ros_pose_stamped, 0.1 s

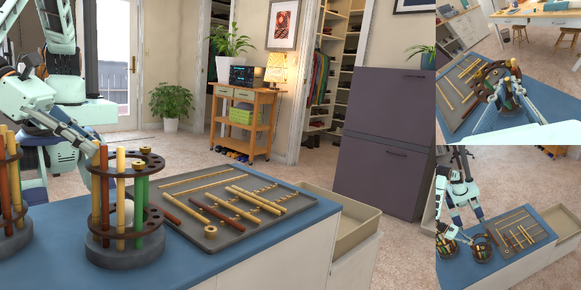R 614 -136 953, 56 59 -58, 72 -69 0, 15. Base. Camera 1232 -363 1131, -71 66 -25, 67 74 7
pose: {position: {x: 0.6141, y: -0.1355, z: 0.9531}, orientation: {x: -0.816, y: -0.349, z: -0.423, w: 0.181}}
gripper: {position: 0.0148}
base: {forward: 0.0000, left: 0.0000, turn_left: 0.000}

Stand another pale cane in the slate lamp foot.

pose: {position: {x: 0.6148, y: -0.1348, z: 0.9528}, orientation: {x: -0.816, y: -0.349, z: -0.423, w: 0.181}}
gripper: {position: 0.0298}
base: {forward: -0.0001, left: 0.0000, turn_left: 0.000}
